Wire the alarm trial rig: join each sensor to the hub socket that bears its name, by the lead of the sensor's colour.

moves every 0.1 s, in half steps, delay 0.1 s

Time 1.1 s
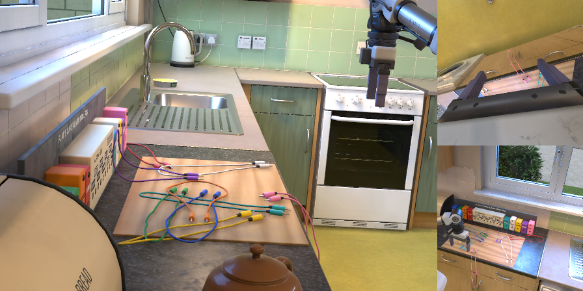C513 R596551624501600500492500400110e634527550

hold
R500494500
R500480500e500482500
R500464500e500464500
R500456500e500456500
R500460500e500458500
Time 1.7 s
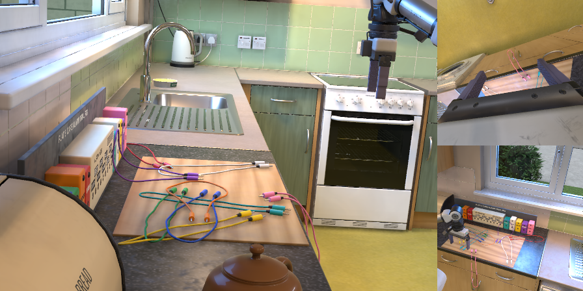C513 R596546624501600500492500400110e634523550

R500468500e500464497
R500482500e500478497
hold
hold
hold
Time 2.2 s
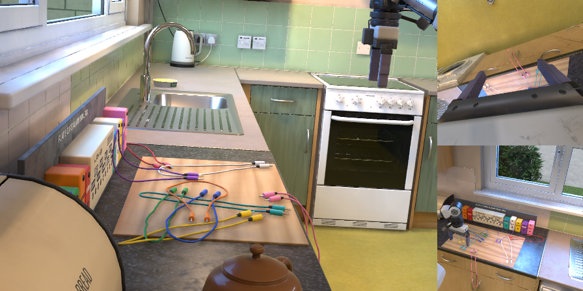C513 R596540624501600500492500400110e634516550

hold
hold
B505500501
B517501504
B531503508
B544505511
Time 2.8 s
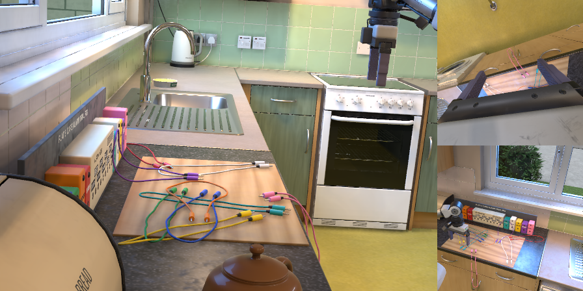C513 R594540624500600500493500400110e631516550

B553505513
B559506515
B562506516
B560506515
B555505514
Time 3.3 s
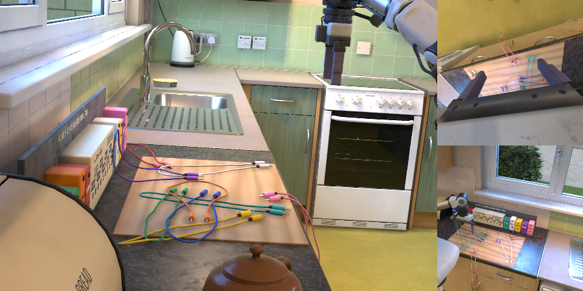C513 R564540616501600500498500400110e606516544

B547504512
B536503509
B523502505
hold
hold
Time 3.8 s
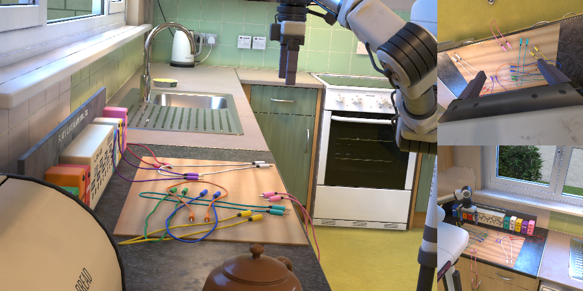C513 R541541608501600500502500400110e585516538

hold
hold
hold
hold
hold
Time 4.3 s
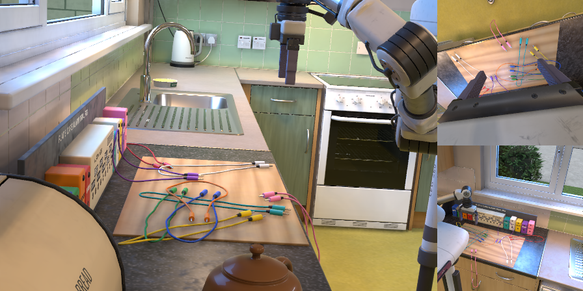C513 R541540608501600500502500400110e586516538

R497504497500490500500
R491510495500476497493
R485518490501456496500
R477522487502438494488
R474526484504428493500e499512492
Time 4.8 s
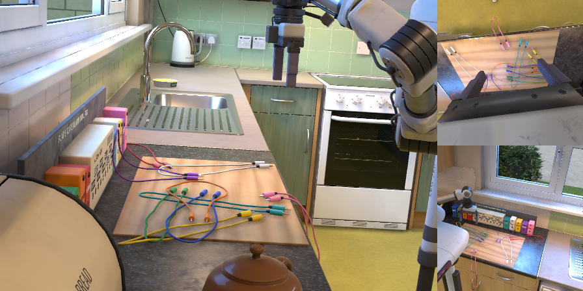C513 R539542607503600500519500402110e587514538

R474528484505424494483e495522488
R473530483505424494500e494528485
R474528484507424495494e503520487
R474528484507424495500e509516486
R473528483507424498495e508522484
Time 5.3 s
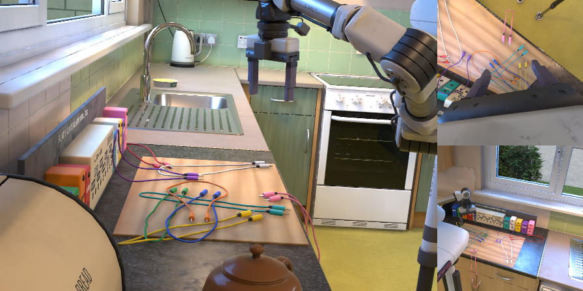C513 R533550603506599508578500437087e587519535

R473528483508424499500e516516484
R474530484508424499494e512526482
R474528484508424499500e514524483
R473530486508424499495e511532480
R473528483509422502500e518520484
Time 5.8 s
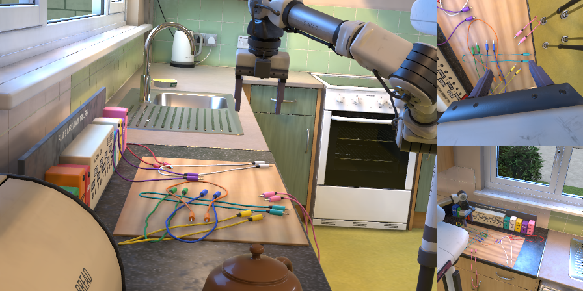C513 R525558599499599517600500504076e591524531

R473528483507424504495e521514487
R474528484506424505500e519516487
R474528484506424505494e510522488
R473528483506424508500e516506493
R473528483506422508495e515496497
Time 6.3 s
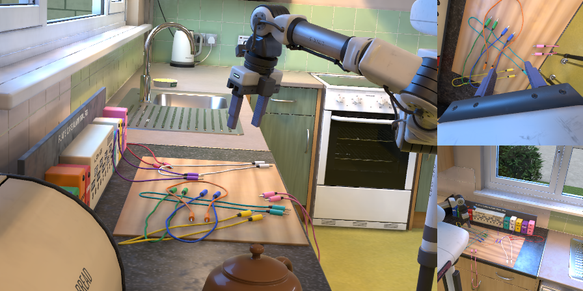C513 R518566594484597517573500568060e595530527

R474528484505422507500e503498500
R474530484504424508494e490510500
R473530483501424508500e482506503
R474528484501424508495e474504507
R474526484501424508500e465504510
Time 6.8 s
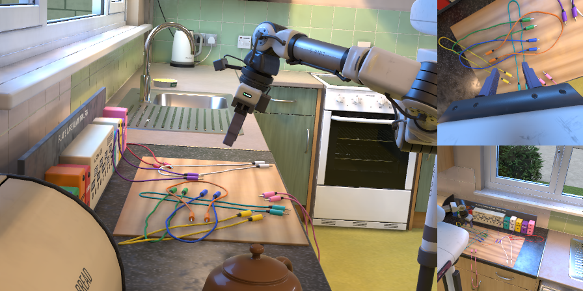C513 R511574590469595503510500600049e594530527

R474528484499422507495e456508513
R473530483498422509500e451496522
R473530483496424507494e449488528
R474528484496424507500e441506527
R474528484495422506495e435512532
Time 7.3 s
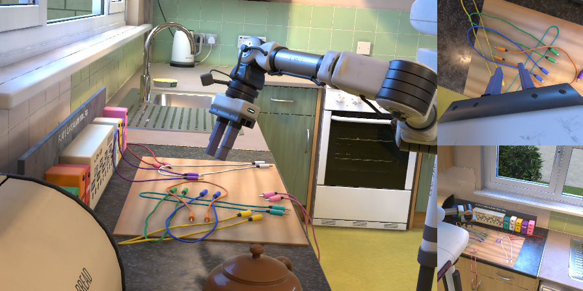C513 R504582585469593478442500582033e583530532

R474528484493422505500e435504537
R474528484493424505495
R477530484493428505500
R478534482493436502500
R484538482496454502500
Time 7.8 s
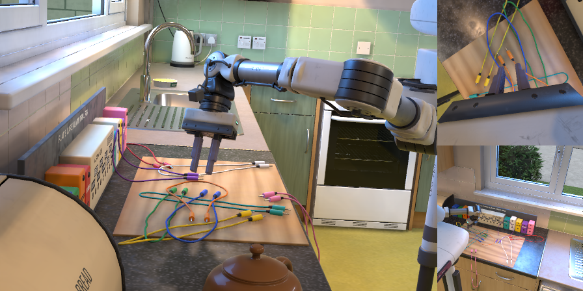C513 R497589581489589457403500524023e566532541

R490540484497472500500
R497532487
R501522493500498500500
R501510496
R500504497
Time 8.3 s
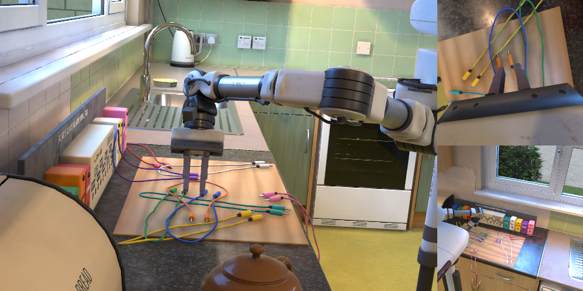C513 R495598577500588453400500500023e561536544

hold
R500502500
hold
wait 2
R500504497
R499512492500498500500
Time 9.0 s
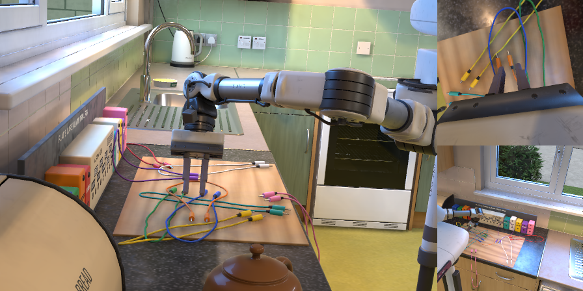C513 R495599577500588453400500501023e561537544

R498522483
R499528479500496500500
R500530482
R499530486
R499526492
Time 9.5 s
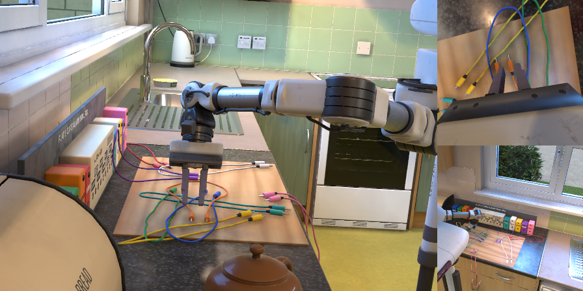C513 R495605573501588453400500498023e562539542

R500520497
R500514500
R500508500
R500504500
hold
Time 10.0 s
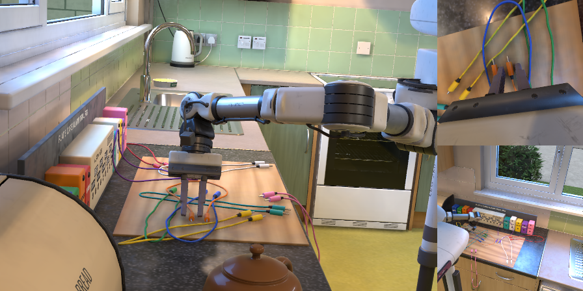C513 R494610572501588453400500498023e562542542

R500500500500500500477
hold
hold
hold
hold
hold
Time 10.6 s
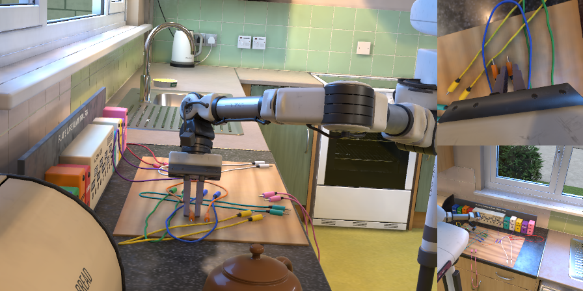C513 R494610572501588453400500498011e562542542

hold
hold
R500490500
R497478497500504500500
R492458491500514500500
R484446482500526500500
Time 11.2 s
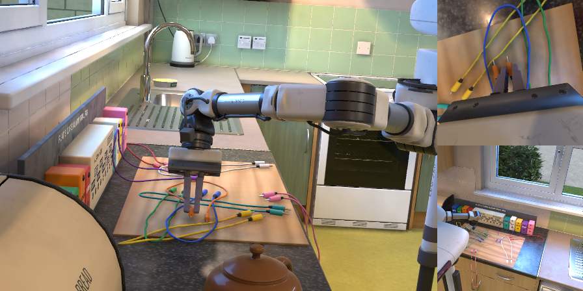C513 R494607571500588453400500501010e562541542

R474444478500540500500
R465452479500554500500
R457466486499566502500
R455482491499572502500
R453490497498576499500
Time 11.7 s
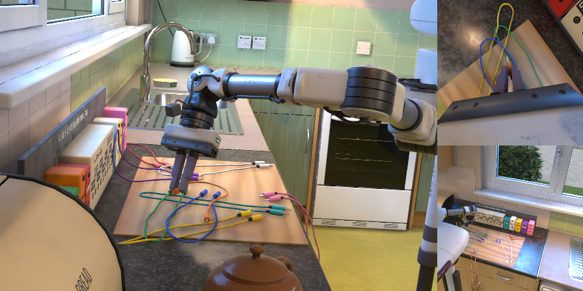C513 R485595567478588458411500546010e569534538

R452492499498576499500
R450492498500576500500
R451494496500576500500
R453496497500574500500
R452496499499570502500
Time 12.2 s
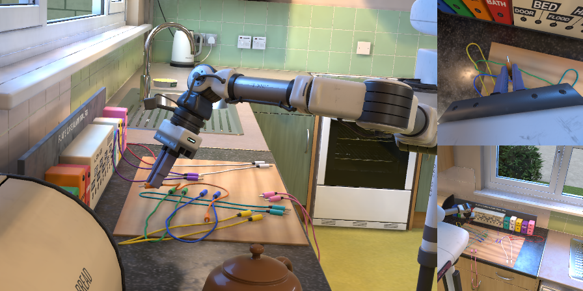C513 R472593566457589482462500593010e576539532

R449504499499554502500
R447514498500536500500
R452518499500520500500
R459516500
R469510500
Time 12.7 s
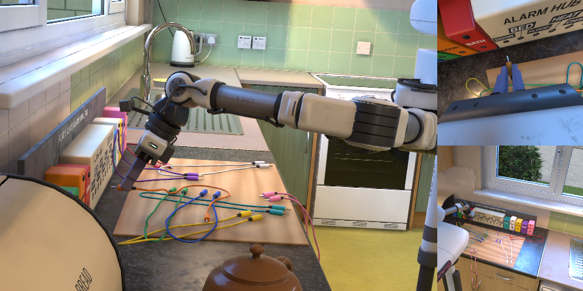C513 R459595566453588500499500600010e571547533

R480504499
R490500500
hold
hold
hold
hold
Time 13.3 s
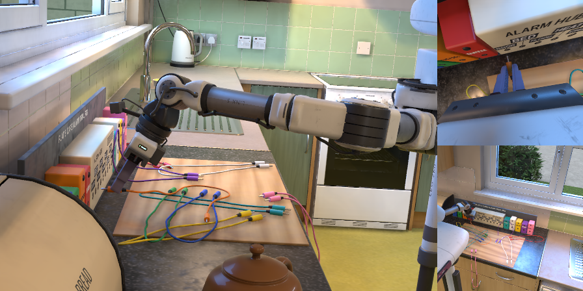C513 R455596566453588499498500600010e567548535

R497504500
R496508502
R493514502
R492516501
R487516500
R486512499
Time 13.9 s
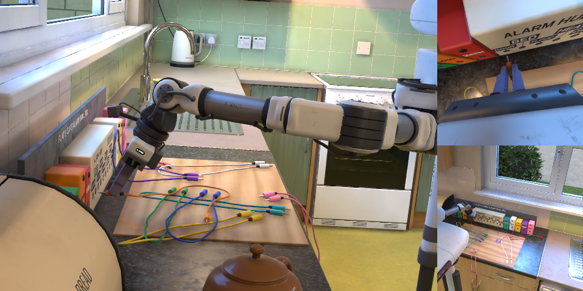C513 R454599566453588499498500600010e566550536

R486506501
R486500501
R489500501
R493500499
hold
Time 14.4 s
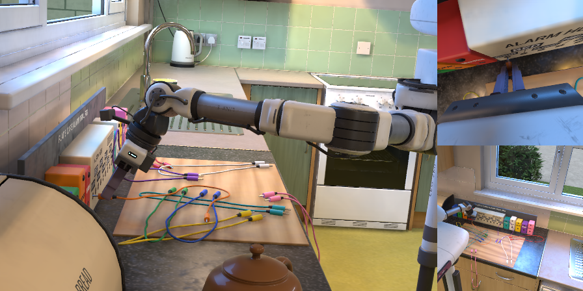C513 R450600566453588499498500600010e563551538

hold
hold
R494500501
R490500500
R487500500
R483500499
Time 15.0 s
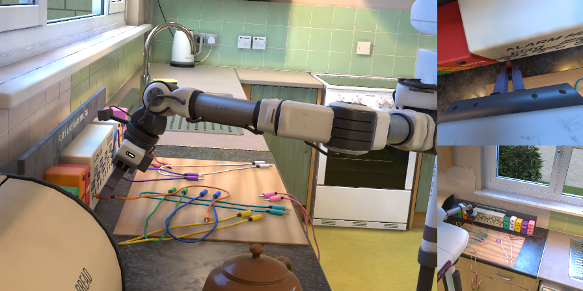C513 R449600566454589499498500600010e562551539

R480500499
R477500499
R477500499
R480500499
hold
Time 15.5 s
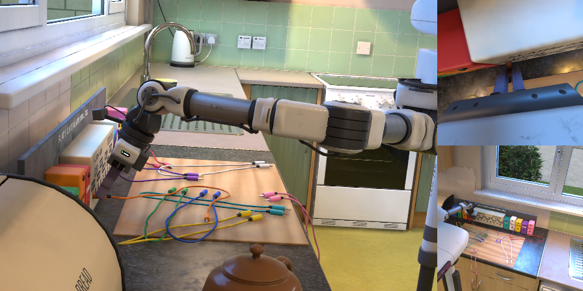C513 R447600566455589499498500600010e560551541

hold
R492500501
R500500500
R503500500
hold
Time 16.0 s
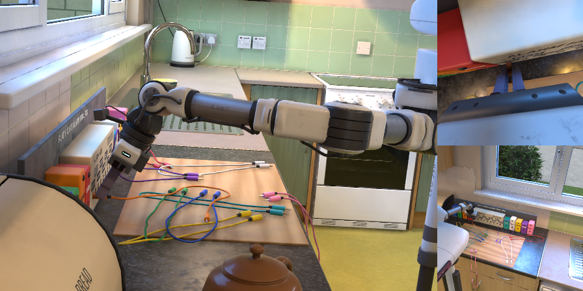C513 R447600566454589499498500600010e561551540

R502500501
hold
R502500501500500500510
R502500501500500500509
hold
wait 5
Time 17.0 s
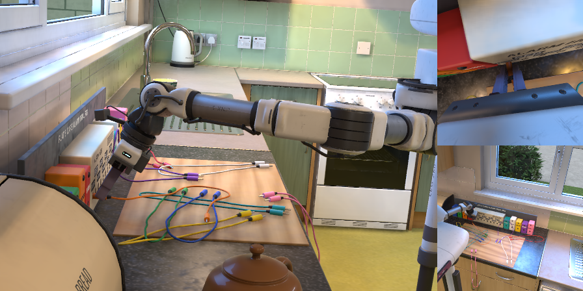C513 R447600566453588499498500600019e561551540

hold
hold
R506492499
R511484499
R524474499
R539468503500496500500
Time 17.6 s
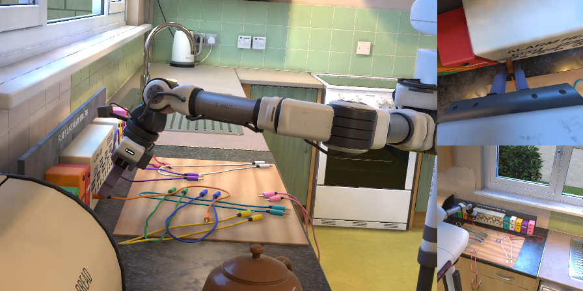C513 R449598566453588499498500600019e562550539

R554468503500484497500
R565474507501470493500
R569486510503452490500
R571498515506438487500
R573504516507430485500
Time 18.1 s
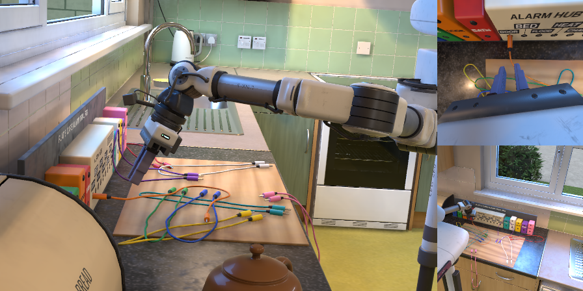C513 R465592568459591488471500596019e570542535

R573504516509428486500
R573502516510426488500
R574502517512426489503e499490504
R573504519513428490500e502494501
R571506517513428490500
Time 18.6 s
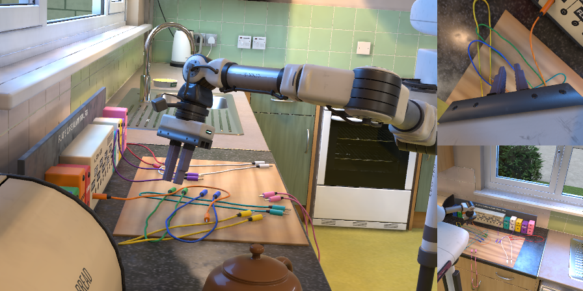C513 R485592572482596476418499557019e571535537

R568506515514430493500
R564510514514436496500
R550520508513450497500
R533528504507468498500
R516528500504484498500
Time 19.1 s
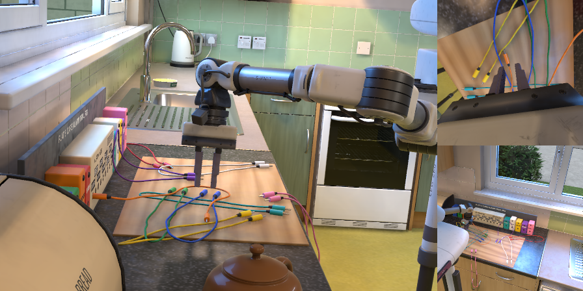C513 R501595575499598482400500505022e576534534

R504522498
R500514497
hold
R500502500
hold
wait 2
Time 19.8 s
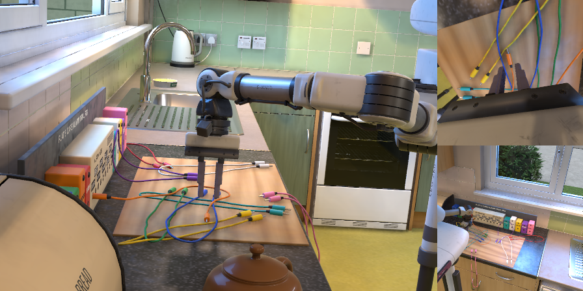C513 R502600575500599483400500500022e576536533

R498508496
R498518493
R496528492
R495536491
R496534492
R498528496
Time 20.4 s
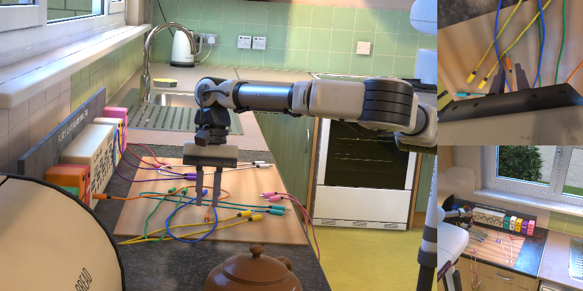C513 R502605573500599483400500500022e576539532

R500520497
R500514500
hold
hold
R500500500500502500478
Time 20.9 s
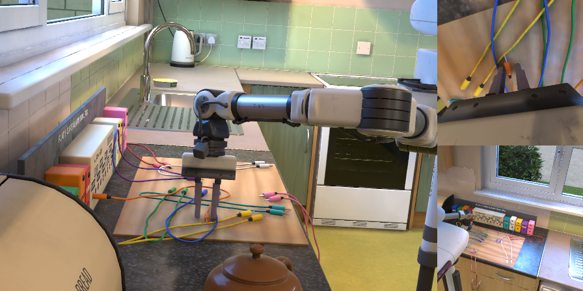C513 R501610573500599483400500500022e575541532

hold
hold
hold
hold
hold
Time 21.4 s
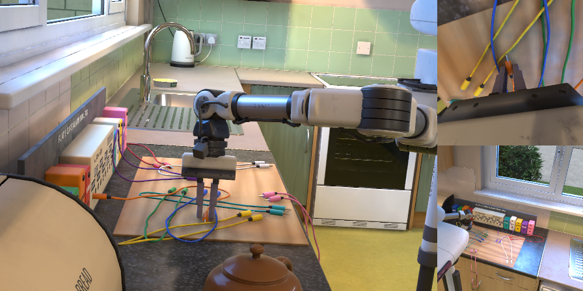C513 R501610573500599483400500501011e576541532

hold
hold
R500488500
R500476500
R502456507500502500500
R506438518500506500500
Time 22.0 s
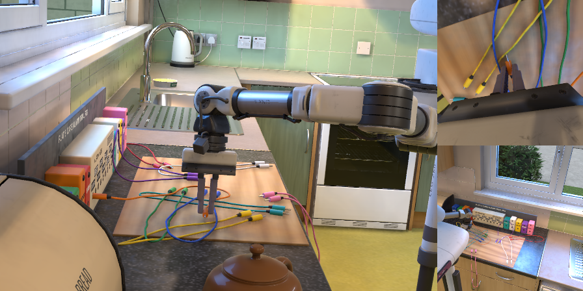C513 R502607573500599483400500501011e576540532

R512420533500514500500
R517410548500520500500
R520406558500524500500e498460519
R519404565500526500500e492460522
R513402566498524499500e487458528
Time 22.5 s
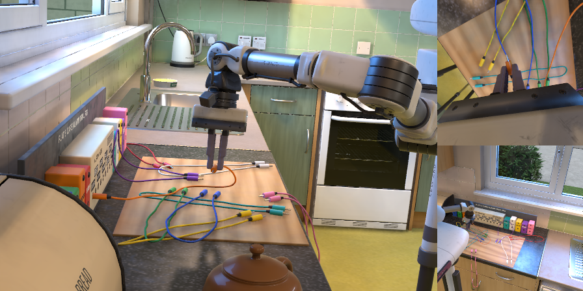C513 R505584584496598483402500518011e577530535

R509400564498522499500
R505400563501522498500
R500400562501522498500
R499402554500520500500
R498402540500520500500
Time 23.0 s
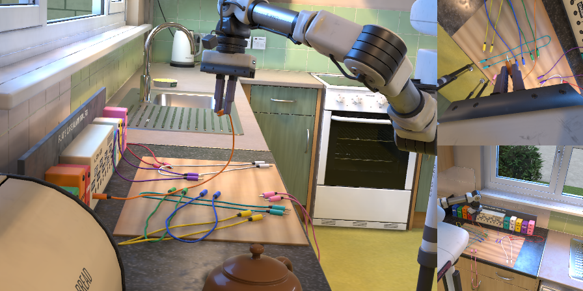C513 R507557601494598484408500538011e572518545

R498406506500522500500
R499410470500524500500
R498414439500524500500e520492491
R498422421500524500500e521498484
R496444411500522500500
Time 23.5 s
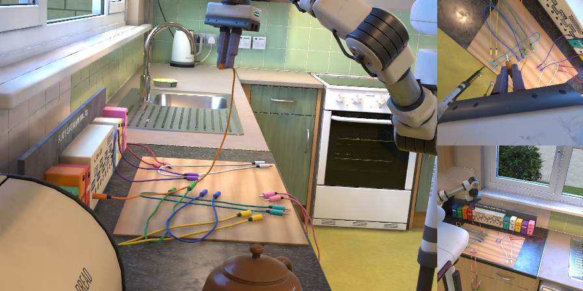C513 R506532595490599486418500557011e573511550

R498470405497520500500
R499504401497518500500
R500534396500516500500
R501550392500514500500
R503552393498514499500
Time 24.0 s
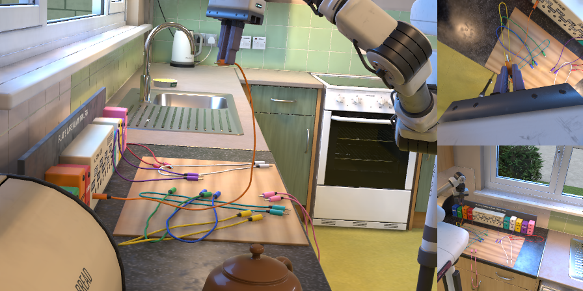C513 R506531569488599488429500571011e581516540

R503552393497514500500
R501554395499514502500e545532464
R497560404500518500500e546522473
R491564420500522500500
R478578448500530500500
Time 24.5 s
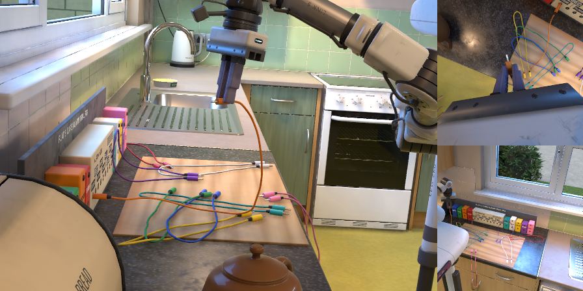C513 R506546542486599490441500581011e593525530

R465594476499540502500
R457604496497546500500
R455606504500548500500
R455604510500548500500
R460596508500544500500
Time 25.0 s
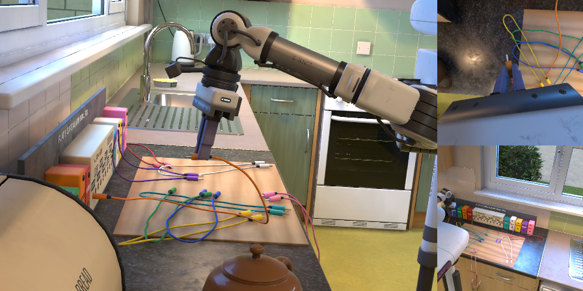C513 R496573538484599496476500597011e591541525

R469572506499532502500
R482548503499520502500
R490522502500510500500
R496506502500504500500
hold
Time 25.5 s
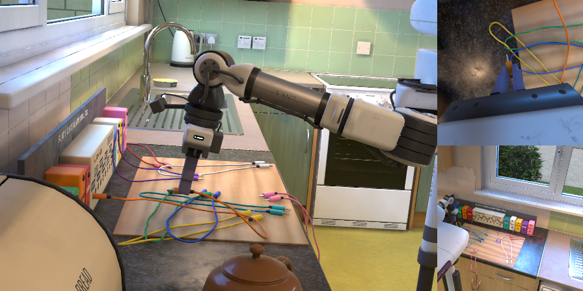C513 R490587539483599500498500600011e587551524

hold
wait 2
B504500500
B516500500
B529501500
B534501500
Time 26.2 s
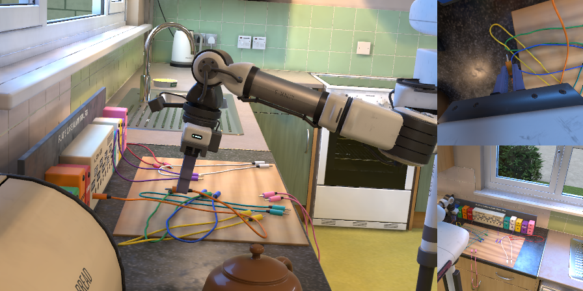C513 R488586539482598499499500600011e584551524

B527501500
hold
hold
hold
hold
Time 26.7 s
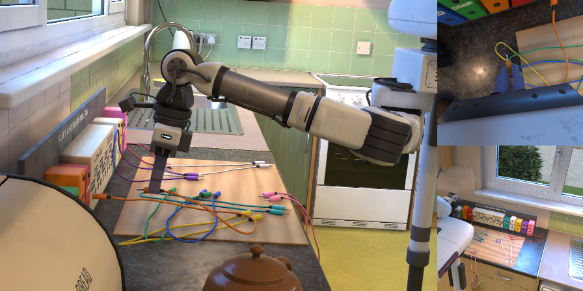C513 R477587538483598499499500600011e573551524

hold
R500500500
hold
hold
hold
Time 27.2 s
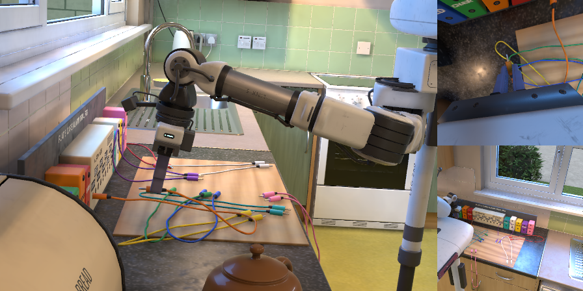C513 R477587538483598499499500600011e574551524

R488510498
R476520498
R460534498
R450542498
R454538499
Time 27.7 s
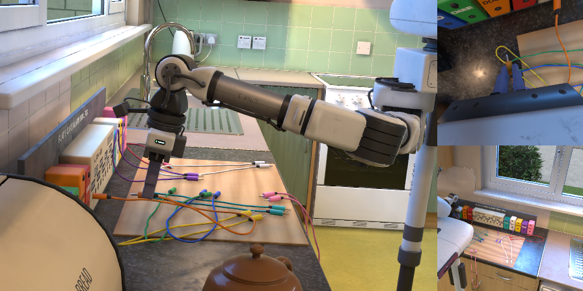C513 R472591538483599500498500600011e570552525

R463524498
R474510500
R484504500
R492500501
hold
